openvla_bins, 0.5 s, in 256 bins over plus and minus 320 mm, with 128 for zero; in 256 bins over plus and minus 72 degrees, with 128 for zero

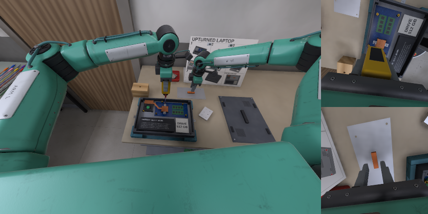R 219 -129 731, 0 56 83, -6 83 -56, 29. L 25 -107 533, 2 57 82, -2 82 -57, 42. Base. Camera 572, 0 -56 -83

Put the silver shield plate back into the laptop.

128 128 128 128 128 128 67 102 134 109 128 129 128 73 128 128 128
